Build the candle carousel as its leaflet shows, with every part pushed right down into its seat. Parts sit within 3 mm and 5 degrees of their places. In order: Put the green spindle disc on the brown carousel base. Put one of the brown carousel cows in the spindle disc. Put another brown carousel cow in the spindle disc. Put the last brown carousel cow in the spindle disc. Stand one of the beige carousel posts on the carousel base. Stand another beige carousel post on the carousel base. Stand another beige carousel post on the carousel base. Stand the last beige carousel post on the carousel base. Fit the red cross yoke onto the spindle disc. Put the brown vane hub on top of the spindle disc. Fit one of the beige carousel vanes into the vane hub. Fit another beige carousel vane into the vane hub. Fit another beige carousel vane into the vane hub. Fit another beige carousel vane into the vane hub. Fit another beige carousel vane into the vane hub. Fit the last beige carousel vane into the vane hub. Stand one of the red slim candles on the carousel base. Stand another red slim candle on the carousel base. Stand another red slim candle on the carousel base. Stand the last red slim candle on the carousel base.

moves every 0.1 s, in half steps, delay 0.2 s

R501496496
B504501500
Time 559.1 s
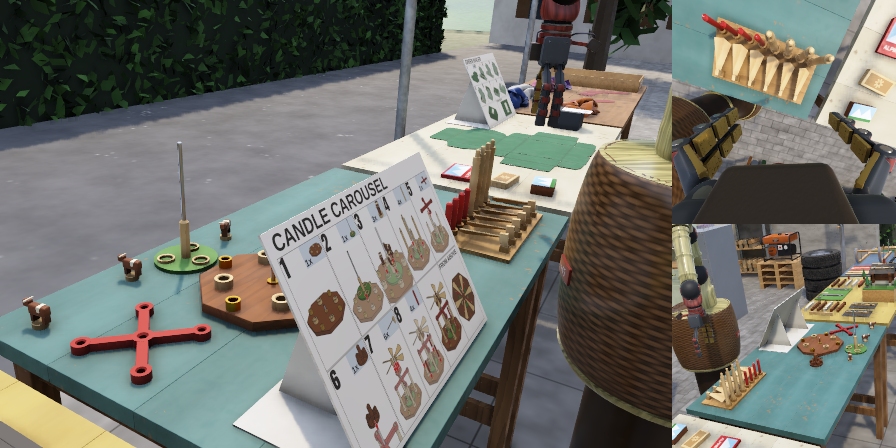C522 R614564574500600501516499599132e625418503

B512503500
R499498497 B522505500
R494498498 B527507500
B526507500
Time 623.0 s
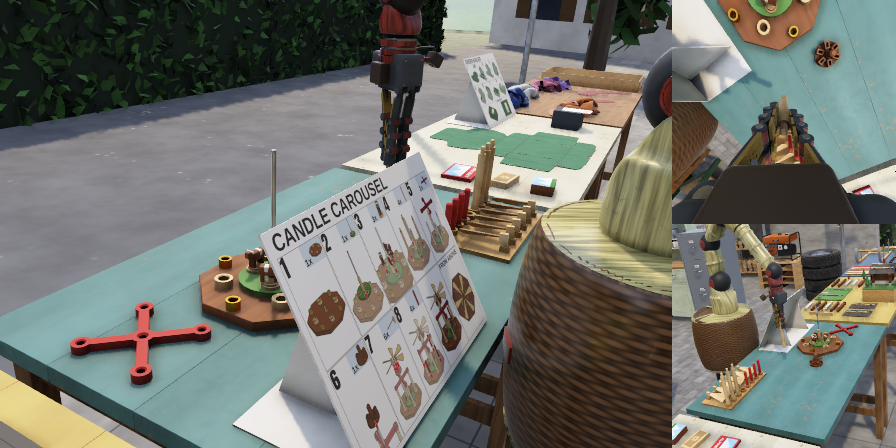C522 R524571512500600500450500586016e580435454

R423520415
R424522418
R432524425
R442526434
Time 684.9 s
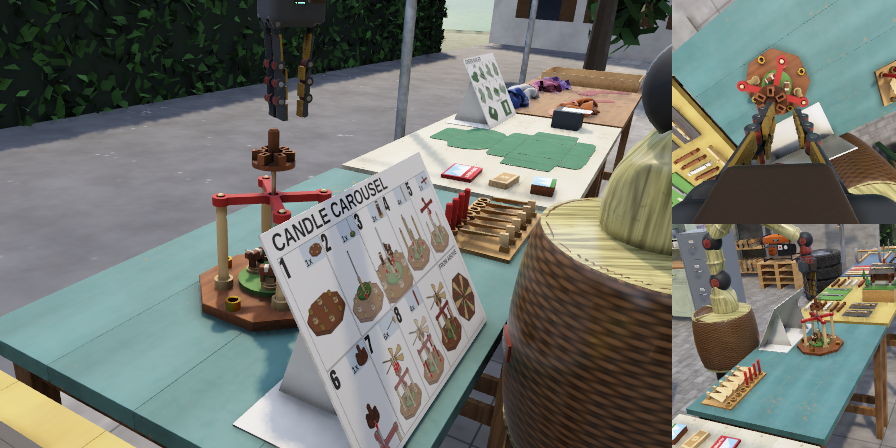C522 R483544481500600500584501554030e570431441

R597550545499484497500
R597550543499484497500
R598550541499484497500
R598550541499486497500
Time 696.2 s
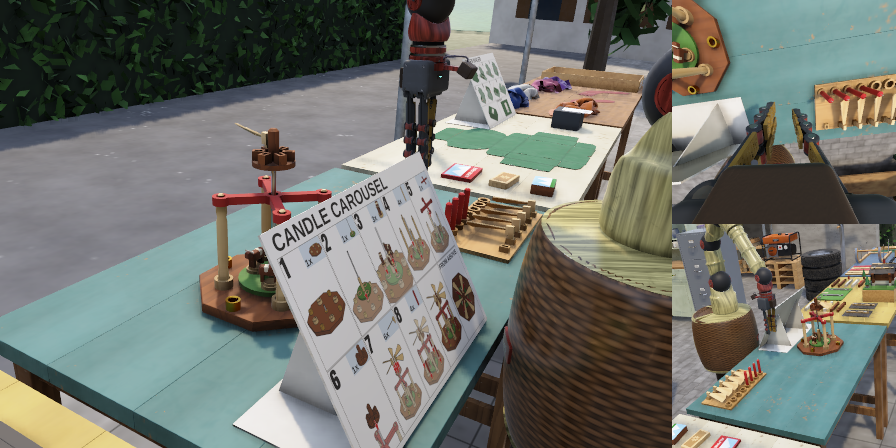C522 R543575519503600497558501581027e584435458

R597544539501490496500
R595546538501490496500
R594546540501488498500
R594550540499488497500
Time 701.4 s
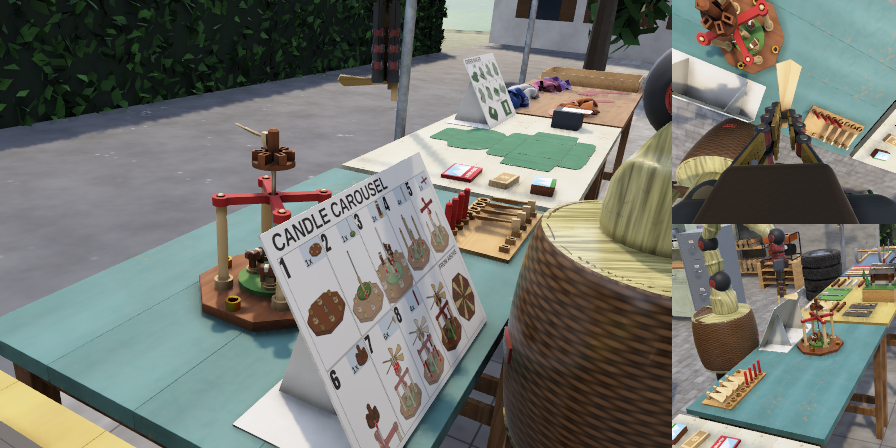C522 R517532503504600501507499600010e588424440

R398464447499492504500
R398468447499490504500
R396474446499490504500
R398494447499492504500
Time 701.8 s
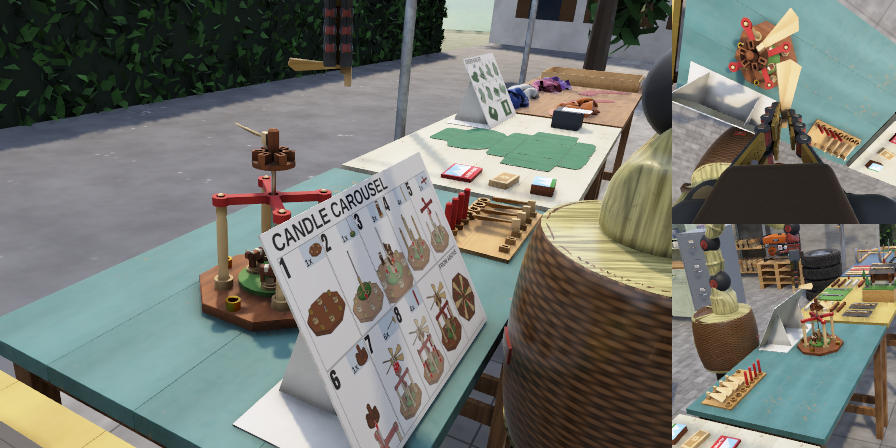C522 R496525493502600501501499600010e580424440

R401516450499492504500
R417550458499492504500
R435576466499490504500
R461590477499492504500
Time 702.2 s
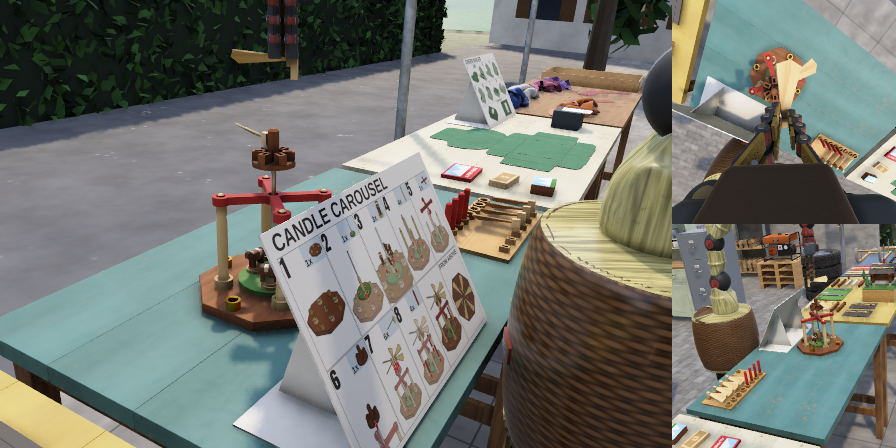C522 R475523482501600501495499600010e568428441

R479586487499492504500
R493570496
R501552498501496503500
R503528499
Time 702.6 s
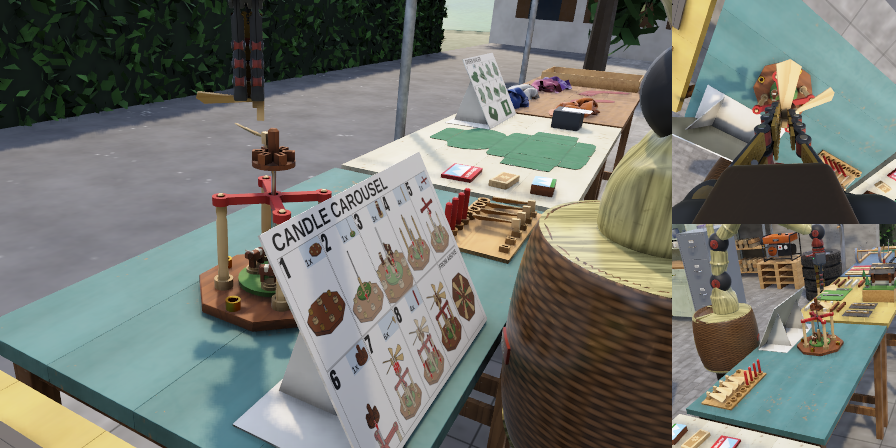C522 R465540477500600500489500599010e558434442

hold
hold
hold
R501506503496498499500
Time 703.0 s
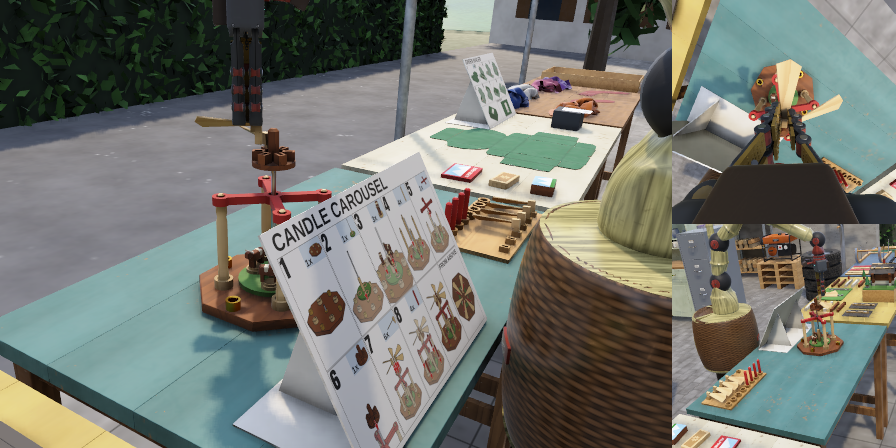C522 R465547477499600501488499599010e556436443

R501514503497496497500
R501516503497496497500
R502510501
R504508499
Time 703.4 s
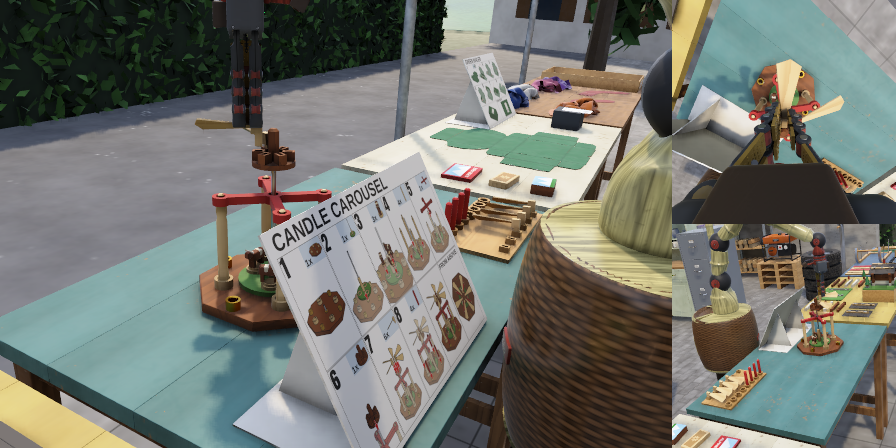C522 R465549477500600499486501599010e554437444

R504510499
R504512499500502500500
R502512501500504500500
R502510501
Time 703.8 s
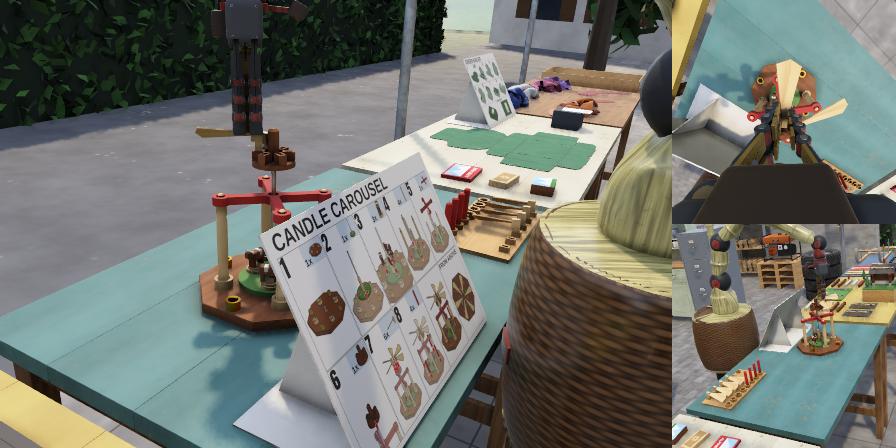C522 R465552477501600499485502599010e553438444

R502506501
R503502499
hold
hold
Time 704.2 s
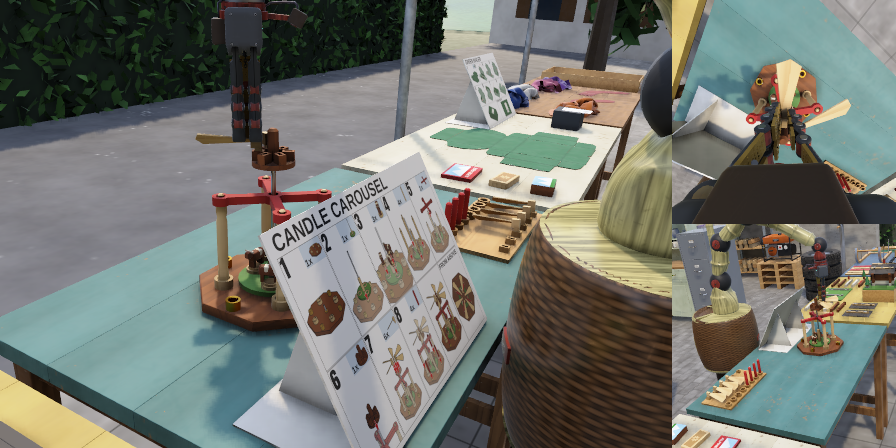C522 R464554477501600499487502599010e552439445

hold
R504500501500500500510
R504498499500500500507
hold
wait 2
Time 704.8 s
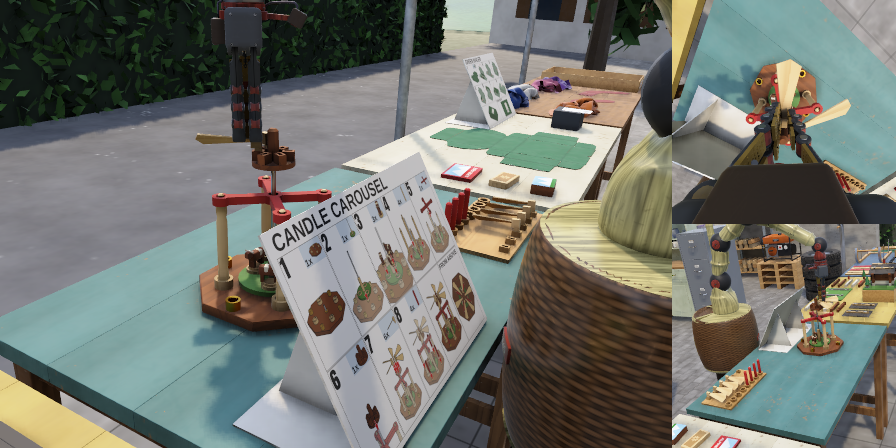C522 R464554477501600499487501599010e552439445

R502496501
hold
hold
hold
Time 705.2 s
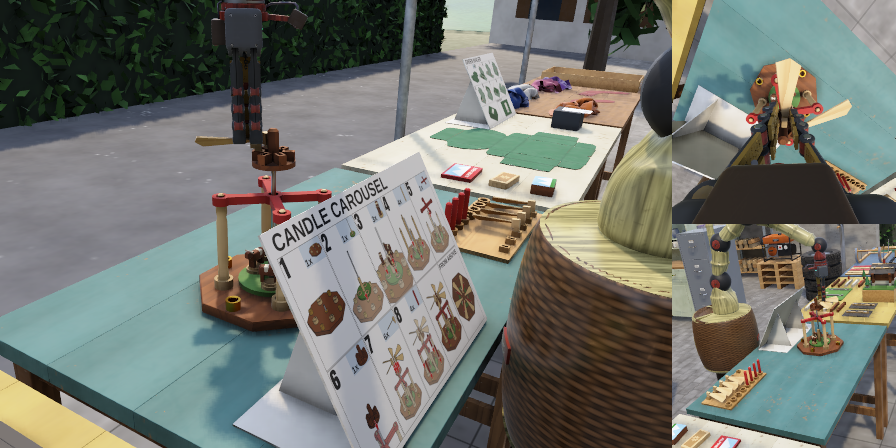C522 R465554477501600499487501599018e552439445

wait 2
R503472499
R508448503500502500500
R530434518500504500500
R560448535500508500500
R584474551500508500500
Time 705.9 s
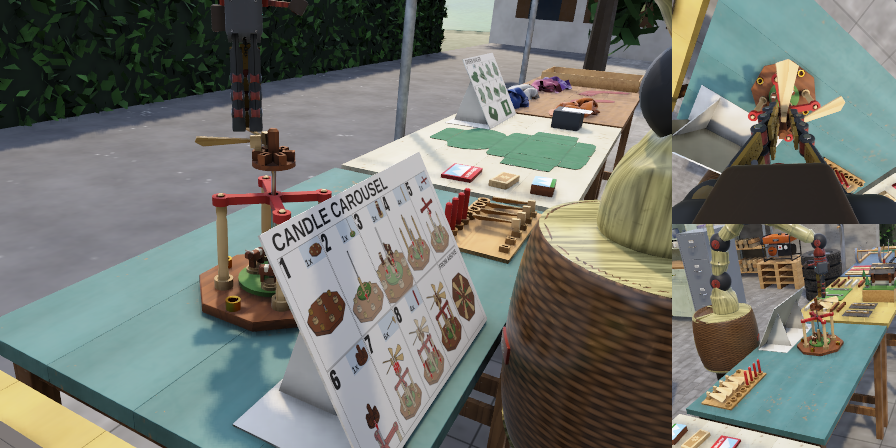C522 R465548478501600499488501599018e554437444

R594500561501510498500
R596524561501510496500
R594532561501510496500
R592536558501508498500
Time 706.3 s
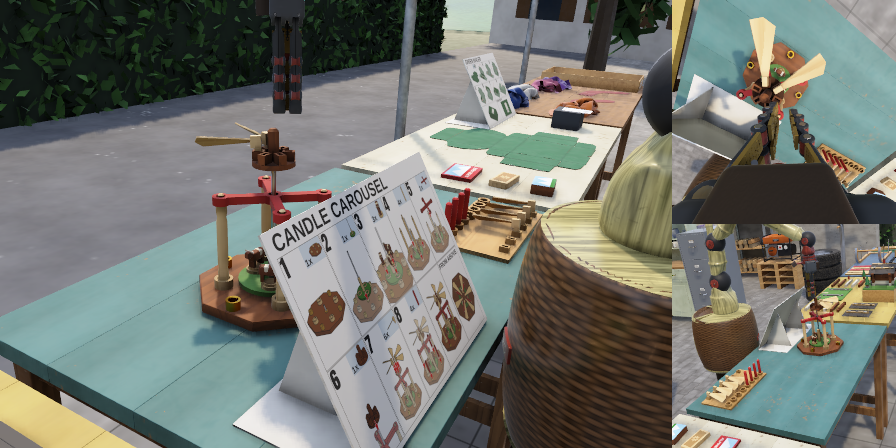C522 R482544488501600499494501600018e565432445

R595536557501508498500
R597536557501510498500
R595534557501510496500
R595536557501510496500
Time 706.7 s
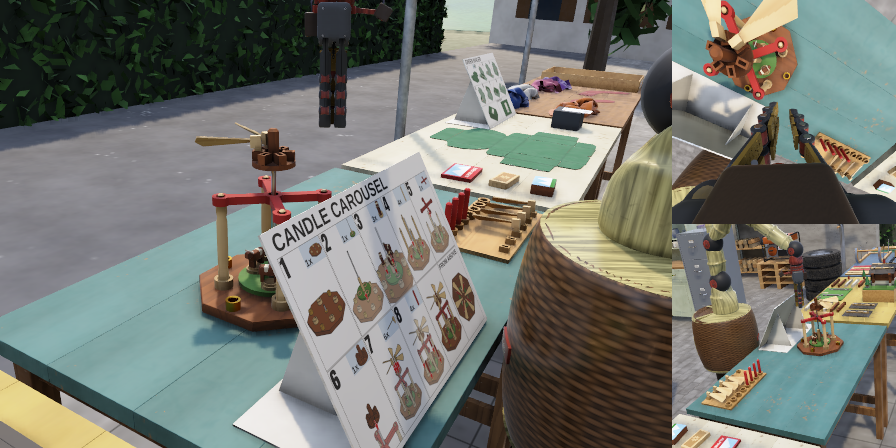C522 R500552501502600498500501600018e572431448

R592536558501508496500
R593538556501510498500
R593536556501510498500
R595536557503510497500
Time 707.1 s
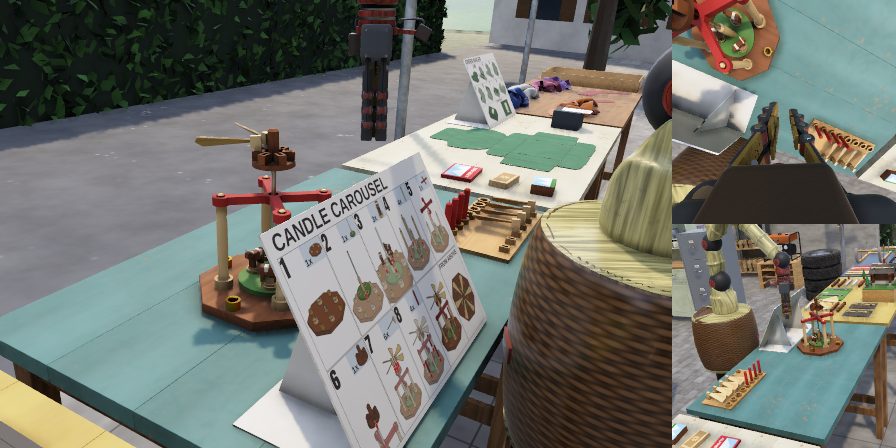C522 R519560513503600498507502600018e577431453

R595536557503508497509
R593536556501508496500
R593534556501510496500
R592536558501510496500
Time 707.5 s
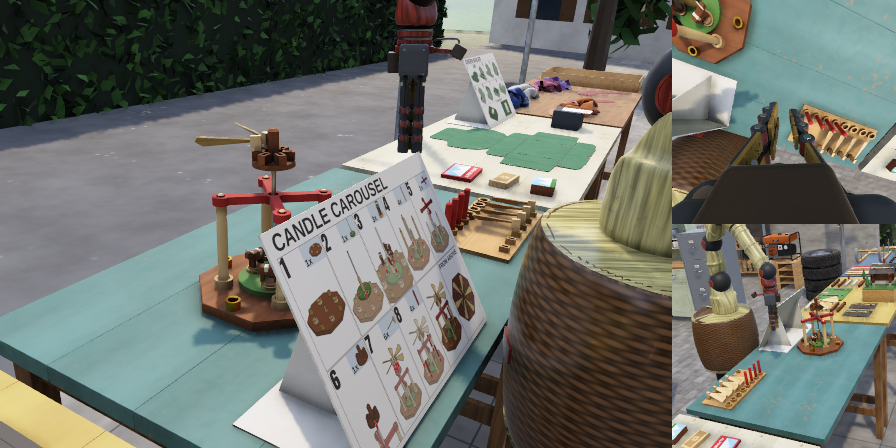C522 R538568525504600498514502599017e581433459

R592536558503508499500
R593536556503508499500
R593536556501510496500
R592536558501510496500
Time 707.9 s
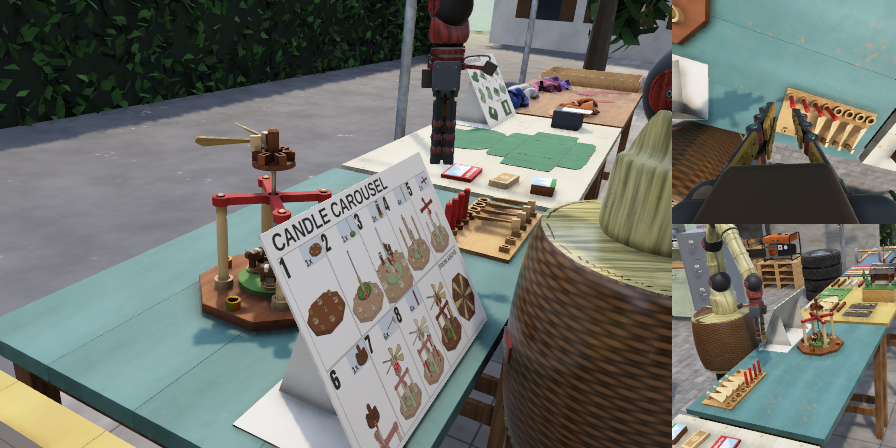C522 R556576538504600497520502598027e586437468

R592536560501510496500
R592536558503508497500
R592536558503508497500
R593536556503510497500
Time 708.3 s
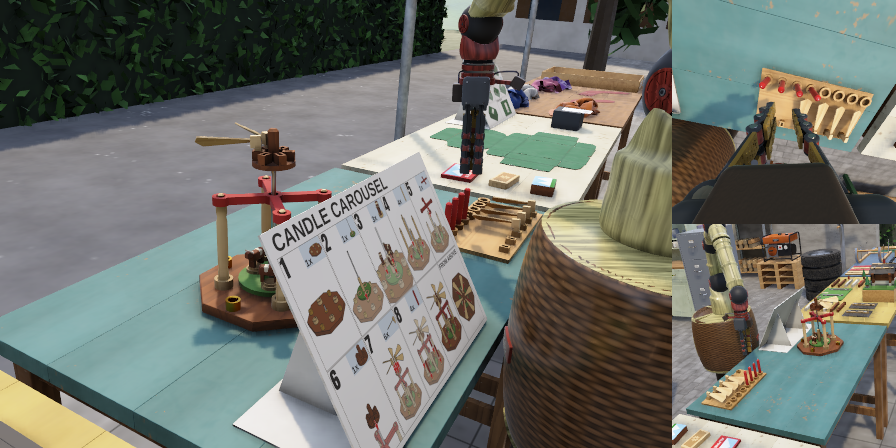C522 R575584550506600496527502596027e591442479

R592538558501510496500
R590540557501510498500
R589542557501508498500
R580542550503508497500
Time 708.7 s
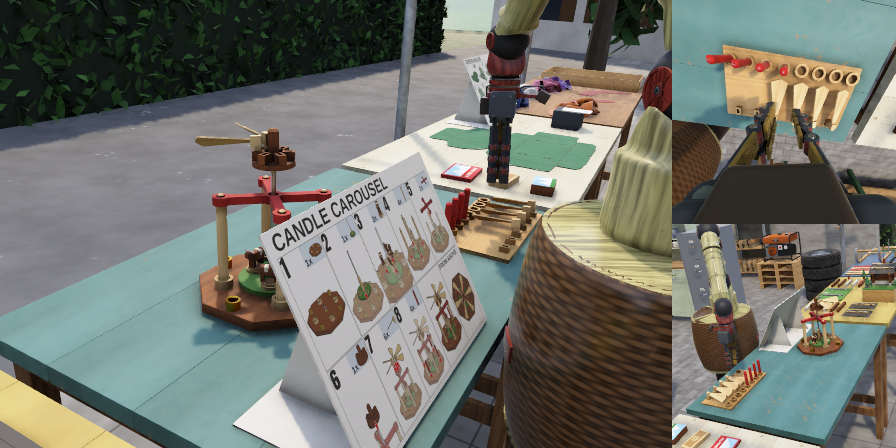C522 R594592562507600496534502594027e598449489

R567540539503506497500
R546538526503506497500
R528534516
R511520506
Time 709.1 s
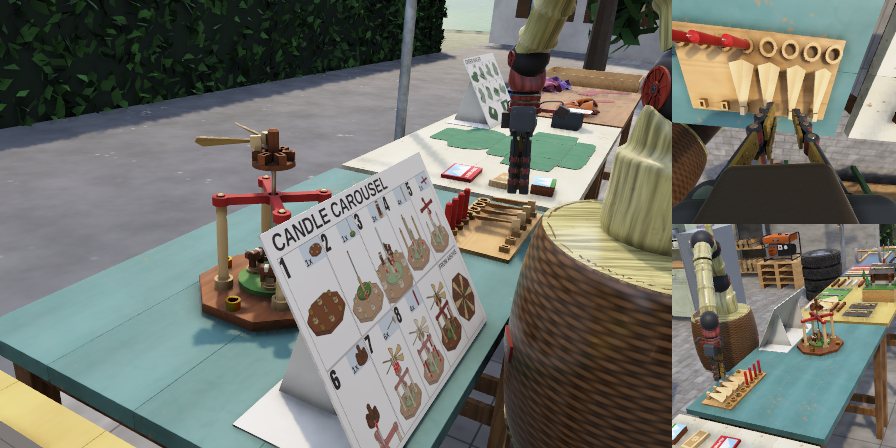C522 R609601571507600495539502592027e605457499

R504506499
R501496498
R501496496500500500500
hold
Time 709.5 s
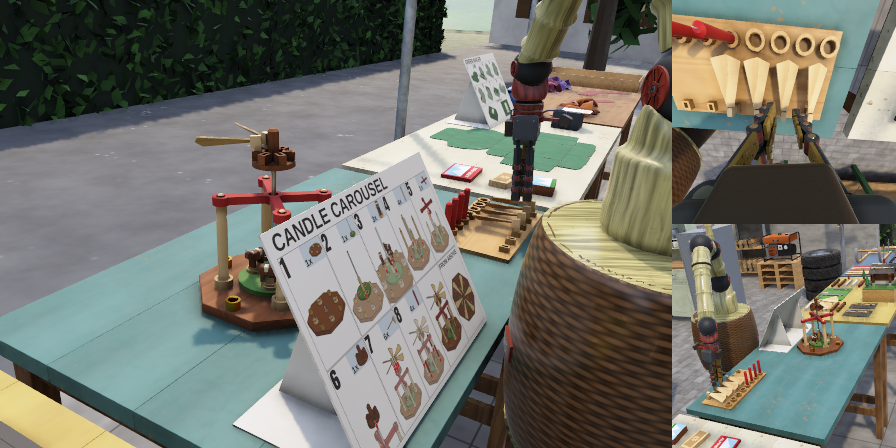C522 R611606573508600496540500592027e606461503

hold
R503512499
R503526497501500503474
R504532495
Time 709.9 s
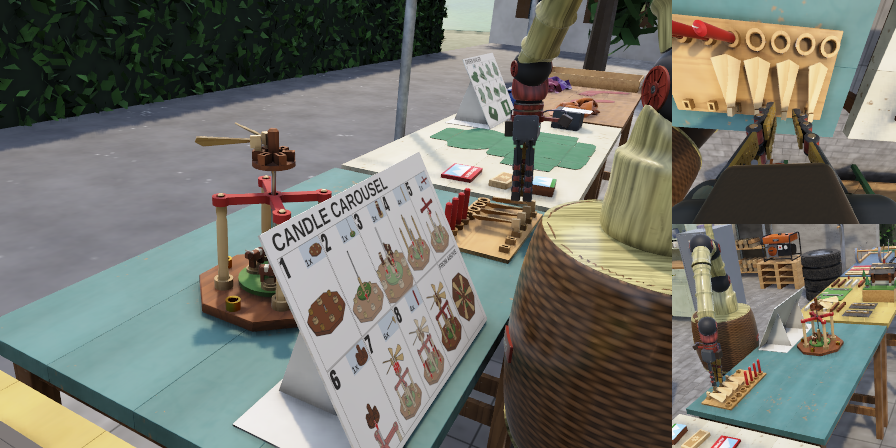C522 R611606573508600496540501592027e606461503

R503526497
hold
R501502496
hold
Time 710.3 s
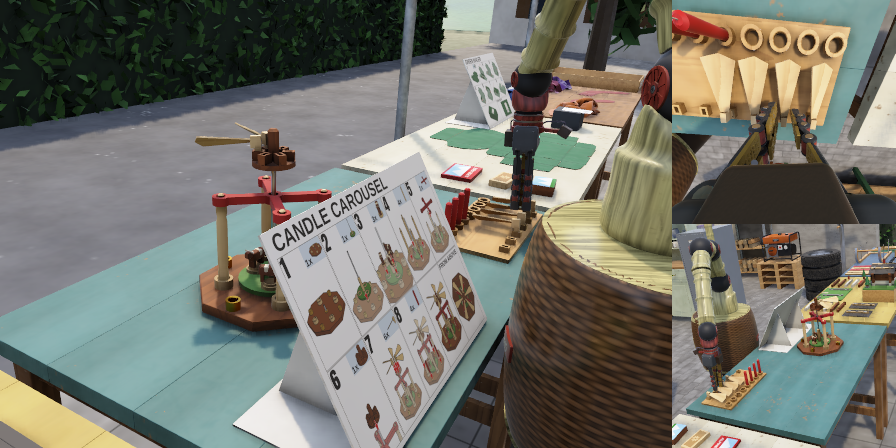C522 R611612573507600496540501592018e607465505

hold
hold
hold
hold
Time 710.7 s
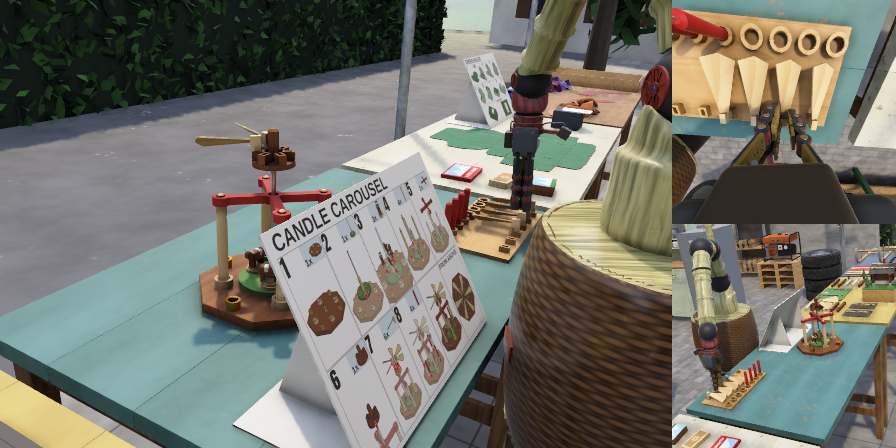C522 R611612573507600496540501592011e607465505

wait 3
R497470497
R491444495500498500500
R469422479500490500500
R446422461499482502500
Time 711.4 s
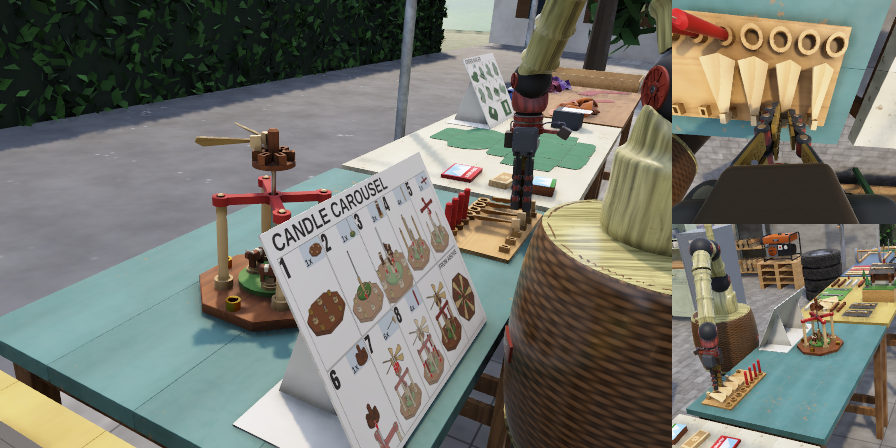C522 R611611573507600496540500592010e607464504

R427424446499478502500
R422428442499478502500
R421432440499476502500
R421436440497476503500
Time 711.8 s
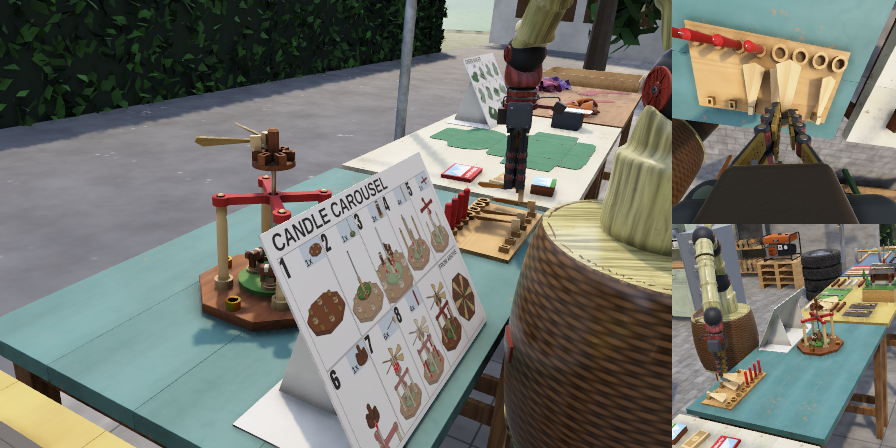C522 R601596566507600498530500595010e602452494

R419436439497476503500
R420436437497478503500
R418436437499476502500
R418436437499476504500
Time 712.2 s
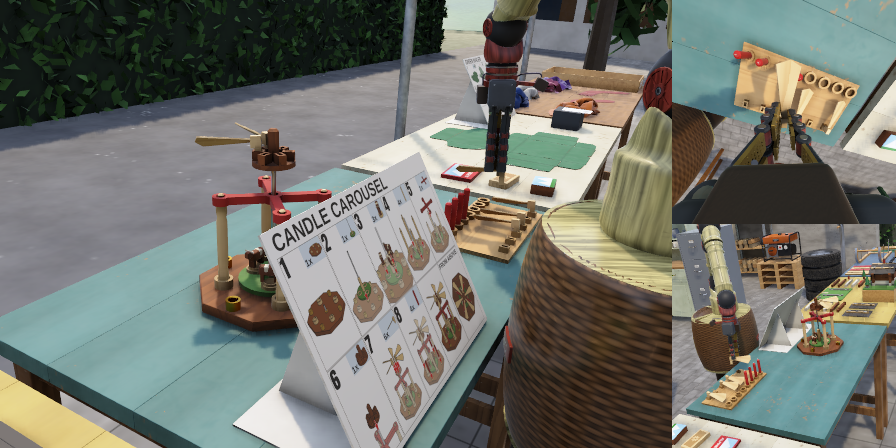C522 R585583554507600499514500599010e596442480

R418436437497476503500
R417436439497478503500
R417438439497478501500
R417438439497476503500
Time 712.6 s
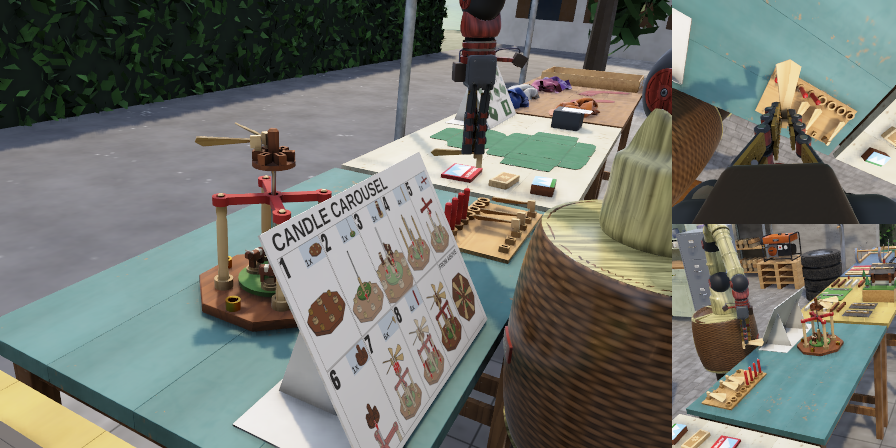C522 R568570542506600500497500600010e592434466

R418438437497476503500
R418436437499476504500
R418436437499476504500
R417436439497476503500
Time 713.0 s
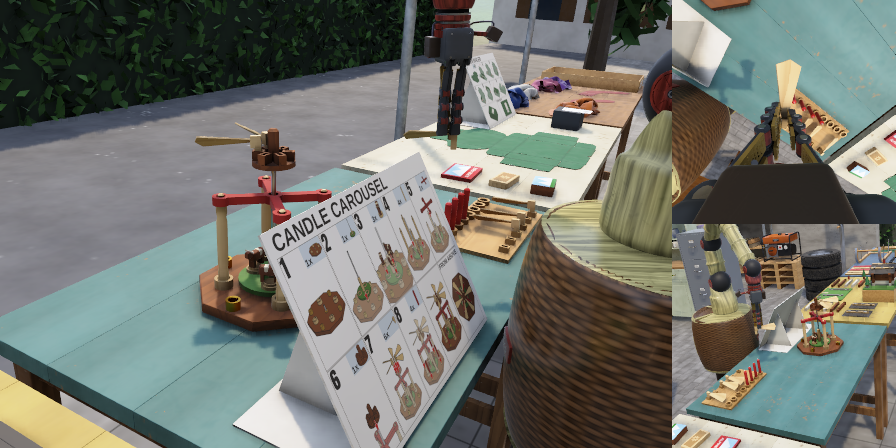C522 R551558529505600500481501598010e590429455

R417436439497478503500
R417436439497478501500
R415436438497476501500
R415436438497476503500
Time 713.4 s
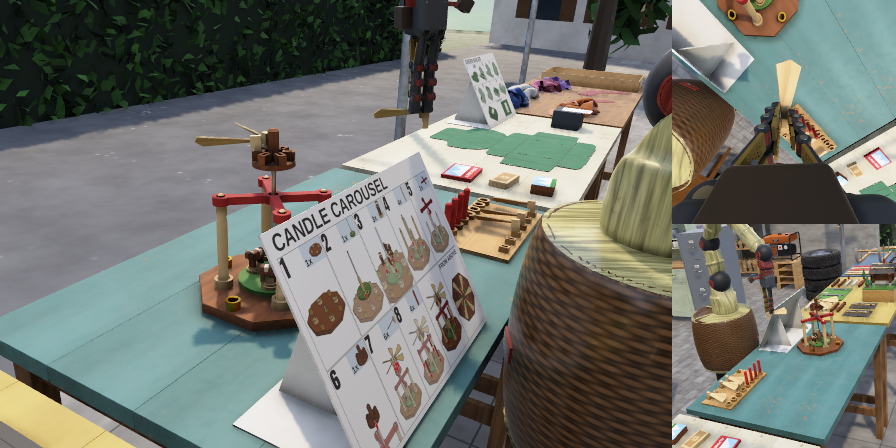C522 R534546517504600501465501594010e589425446

R415438438497476503500
R418436437497476503500
R416436436497476503500
R415436438497478503500
